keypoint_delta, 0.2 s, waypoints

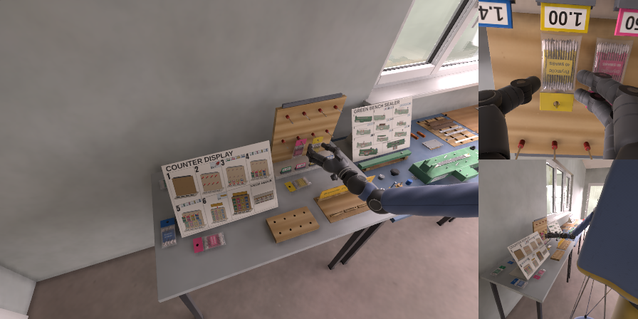R 374 690 773, -32 9 94, -95 0 -32, 51, tips 0 -37 176, 15 36 178, -15 36 178. Base. Camera 1596, 0 70 71, 100 1 0

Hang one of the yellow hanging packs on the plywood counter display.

R498504499487492496514493505t500507498i500494499m500494499 B500500500
